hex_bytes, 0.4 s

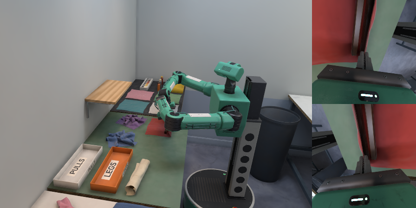R 163 891 1818, 33 94 -7, -93 33 16, 2. L 136 892 1673, 33 94 -5, 93 -34 -17, 2. Base. Camera 1754, 2 39 92, 100 -5 0

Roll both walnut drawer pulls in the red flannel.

80695A80295A803804F7D7FF6A28086B68087FDF80800800800
